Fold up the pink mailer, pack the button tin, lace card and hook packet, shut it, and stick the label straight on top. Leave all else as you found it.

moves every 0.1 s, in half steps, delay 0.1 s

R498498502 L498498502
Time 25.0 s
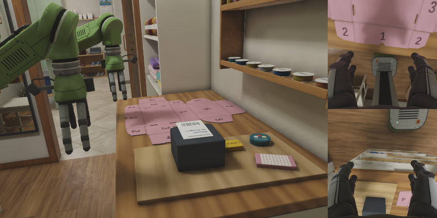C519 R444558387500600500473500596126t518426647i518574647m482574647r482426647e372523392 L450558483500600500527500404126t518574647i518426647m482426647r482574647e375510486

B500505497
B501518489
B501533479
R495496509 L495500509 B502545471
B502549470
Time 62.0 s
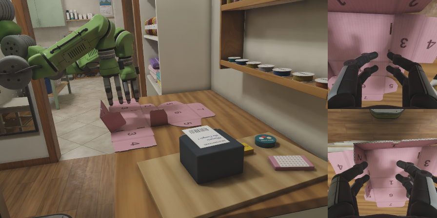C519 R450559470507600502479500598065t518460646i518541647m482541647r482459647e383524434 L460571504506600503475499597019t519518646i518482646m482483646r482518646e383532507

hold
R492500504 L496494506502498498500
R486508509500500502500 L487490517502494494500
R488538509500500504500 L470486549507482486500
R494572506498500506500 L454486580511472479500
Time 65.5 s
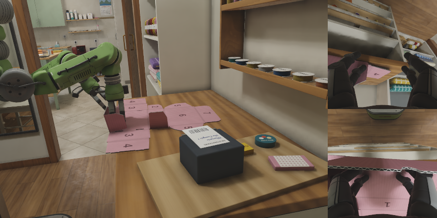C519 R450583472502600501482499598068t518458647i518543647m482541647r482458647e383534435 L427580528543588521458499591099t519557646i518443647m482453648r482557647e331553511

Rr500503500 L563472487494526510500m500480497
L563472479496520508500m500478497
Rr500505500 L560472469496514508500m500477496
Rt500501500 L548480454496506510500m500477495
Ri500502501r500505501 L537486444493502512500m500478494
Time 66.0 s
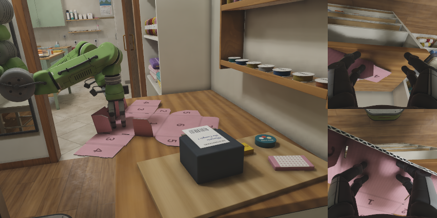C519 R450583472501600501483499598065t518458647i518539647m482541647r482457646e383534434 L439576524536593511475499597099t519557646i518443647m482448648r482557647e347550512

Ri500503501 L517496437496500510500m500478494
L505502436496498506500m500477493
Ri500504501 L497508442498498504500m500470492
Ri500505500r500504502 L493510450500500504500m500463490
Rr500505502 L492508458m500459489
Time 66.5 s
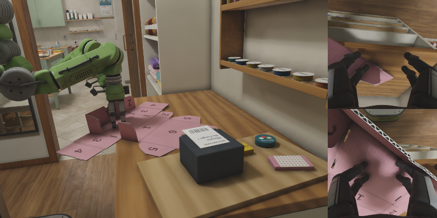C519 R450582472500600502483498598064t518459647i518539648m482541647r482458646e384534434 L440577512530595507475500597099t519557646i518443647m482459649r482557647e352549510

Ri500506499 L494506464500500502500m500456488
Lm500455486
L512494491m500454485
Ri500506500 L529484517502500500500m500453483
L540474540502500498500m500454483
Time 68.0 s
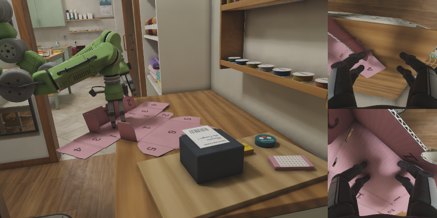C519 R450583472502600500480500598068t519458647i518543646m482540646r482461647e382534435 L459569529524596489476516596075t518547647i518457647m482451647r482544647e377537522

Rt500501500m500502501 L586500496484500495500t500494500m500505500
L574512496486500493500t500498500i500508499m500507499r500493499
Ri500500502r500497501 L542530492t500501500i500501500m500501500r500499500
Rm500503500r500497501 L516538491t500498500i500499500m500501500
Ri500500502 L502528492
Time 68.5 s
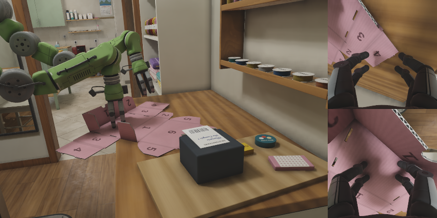C519 R450583472502600501479500598067t519459647i518542646m482539647r482459647e382535434 L476572528526594479477527593067t518545646i518462646m482459646r482539646e387530524

Rr500497501 L500510496
Rm500503500
Ri500500502 Lt500499500
Rt499501500
hold
Rm500499500 L502502498
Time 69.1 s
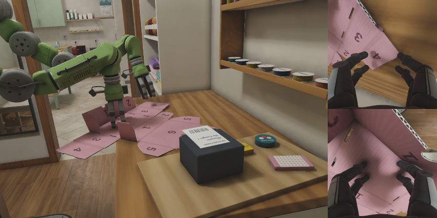C519 R449583472502600501479499598067t518459647i518541646m482543647r482459646e383534435 L477574527527594479477527593066t518541647i518459647m482459647r482541647e386531524

hold
Rm500498500
Ri500500502
hold
Lt500499500i500501500m500501500r500499500
R494516494i500499503 L498492502t500493500i500507500m500507500r500493500
R502492496t500502500i500499502m500499500r500499501 L494480506t500488500i500512500m500512500r500488500
R504458498t500507500i500493500m500493500r500506500 L492472508t500488500i500512500m500512500r500488500
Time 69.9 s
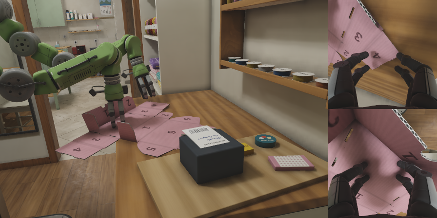C519 R450582472500600501479499598066t518460647i518542648m482541647r482458647e383534435 L476573528527594479477527593055t518535647i518465647m482464647r482535647e386531524

R500418500t500512500i500489499m500488500r500511500 L488468507t500488500i500512500m500512500r500488500
R488402503498492496500t500512500i500488499m500488500r500512500 L486466507t500488500i500512500m500512500r500488500
R478408509494482494500t500512500i500487499m500488500r500512500 L486466507t500498500i500502500m500502500r500498500
R467436516491468488500t500505500i500494500m500495500r500507500 L486470507t500491497i500514496m500514496r500486496
R463468522489456483500t500504500i500494500m500495500r500506500 L488470509t500497500i500503500m500503500r500496500
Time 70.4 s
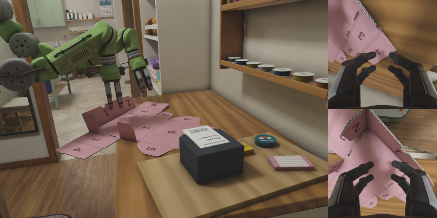C519 R448563473504600498471503596036t518475647i518527647m482527647r482471647e383526436 L474566530527594479477527593030t518523647i518477647m482476647r482523647e386530525

R459492524487450481500t500503499i500496499m500496499r500505499 L490470509t500496500i500504500m500504500r500496500
R457498524487448481500t500513496i500482494m500482494r500518494 L490470507t500496499i500506498m500506498r500494498
R457500524487448481500t500501500i500498500m500498500r500502500 L492480506t500501501i500499501m500499501r500501501
R457500524487448479500 L494490502t500497499i500504499m500504499r500496499
R459506522487450479500e453518484 Lt500502501i500496502m500496502r500503502
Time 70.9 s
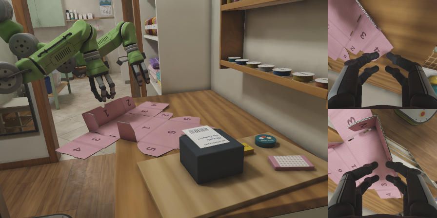C519 R437561481526596493431523568023t518480646i518519646m482519645r482480646e369529436 L472559532527594479477528593017t518517646i518484646m482483646r482516646e386529527

R461514520489450481500i500504501e453520480 Li500498501m500499501r500502501
R477530511493462486500r500499500e467520478
R498548498496480494500e483526485 Le502500500
R512556491498494498500 L500498498
R517556489t500501500i500499500m500499500r500502500
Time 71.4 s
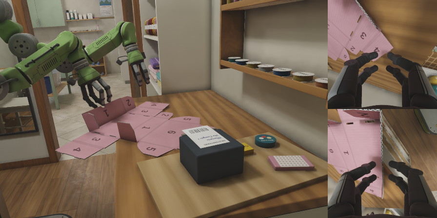C519 R433568483537593495418535546028t518478646i518522647m482522646r482478647e361533431 L472559532527594479477527593020t518518646i518482647m482482647r482517647e386529526

R510540491t500504500i500495500m500495500r500505500
R504518494r500505500
Rt500504500i500495500m500495500r500505500
Rt500504500i500495500m500495500r500505500
Rt500504500i500495500m500495500r500505500
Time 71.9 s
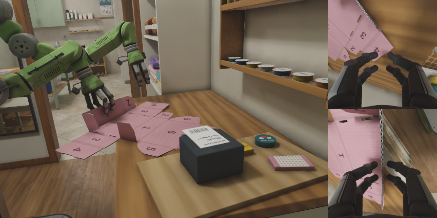C519 R435575482537593495418535546018t518483646i518517647m482516646r482484647e361537430 L472559532527594479477527593020t518518646i518482647m482482647r482517647e386529526

Rt500504500i500495500m500495500r500505500
Rt500504500i500495500m500495500r500506500
Rt500504500i500495500m500495500r500506500
Rt500504500i500494500m500495500r500506500
Rt500504500i500494500m500495500r500506500
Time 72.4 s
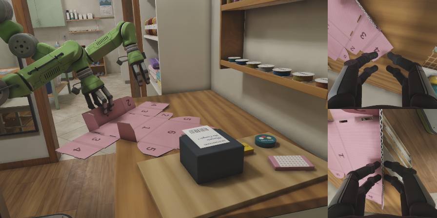C519 R435575482537593495418535546004t518490646i518510647m482509647r482491647e361537430 L472559532527594479477527593020t518518646i518482647m482482647r482517647e386528526

Rt501504500i500494500m500495500
Rt501504500i500499499m500500499r500501499
Rt500502499i500494497m500495498r500506497
R498500498t500512494i500479489m500480490r500522489
Rt500521488i500466479m500467480r500534479
Rt500525484i500461472m500462473r500539472
hold
Ri500462473
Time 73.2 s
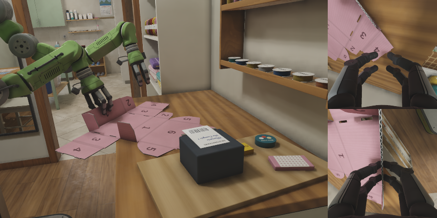C519 R435575482537593495418535546000t518494646i518506647m482506646r482494647e361537430 L472559532527594479477527593020t518518646i518482647m482482647r482517647e386529526

hold
R496496496 L496496498
R494496496
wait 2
L496498500
L494498500t500502500i500498500m500498500r500503500
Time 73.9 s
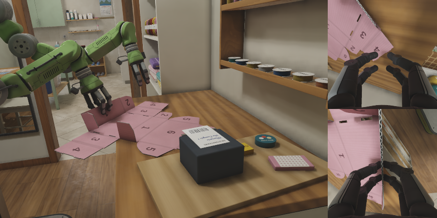C519 R435575481537593495418535546000t518494646i518506646m482506646r482494647e361537430 L472559532527594479477527593020t518518646i518482647m482482647r482517647e385529526

R496498498500494500500 L462498498506492496500t500508500i500492500m500492500r500508500
R494498498500488500500 L422498498512484493500t500513500i500487500m500487500r500513500
R492498496500482500500 L394496497518482491500t500516500i500483500m500483500r500517500
R490498494500476500500 L388494498518480491500t500517500i500482500m500482500r500518500
R490498494500470498500 L390496499518480491500t500517500i500481500m500481500r500519500
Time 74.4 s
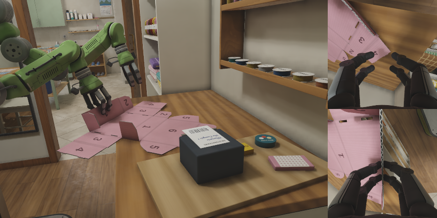C519 R434575481537593499414535538000t518494645i518506647m482506646r482494647e359537427 L456558533534594491469520593049t518533646i518468647m482468647r482532647e367540521

R492500494500468500500 L394500499520480491500t500518500i500481500m500481500r500519500
R494500492500466500500 L394500499520480491500t500516500i500483500m500483500r500517500
R496500492500464500500 L394500501518480491500
R496500490500464500500 L392500499518480491500
R498498492500466500500 L392500499520480491500
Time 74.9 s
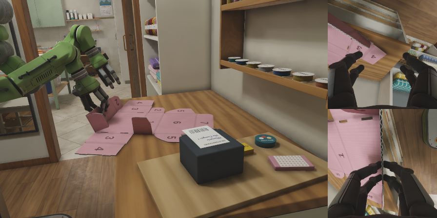C519 R433575480536593509407535513000t518494645i518506647m482506646r482494647e356538424 L431558533542590511455510589095t518556647i518445647m482445647r482555647e345548514

R498498492500468500500 L396508497520480491500
R500498494500472500500 L402520495519480489500
R502500494500476500500 L430540489517486489500
R502498496500482498500 L467558482512492491500
R500498496500488498500 L493570480508496490500
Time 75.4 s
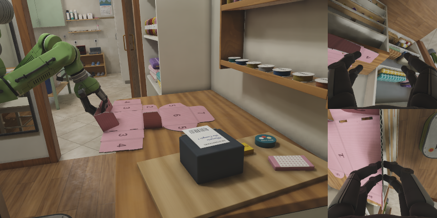C519 R433575479532593518407535488000t518494645i518506647m482506646r482494647e355538421 L407562533547582533441501581098t518557647i518443647m482443647r482557647e312551511

L503572480506500490500
R500500500 L505572478506500490500
L505570478506500492500
L503548484504500494500
hold
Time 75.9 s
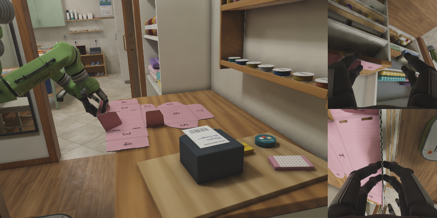C519 R433575478532593520408535483000t518494645i518506646m482506646r482494647e354539421 L407580528552576539440500580098t518557647i518443647m482443647r482557647e301550517

L498502498
hold
hold
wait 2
L500500500
hold
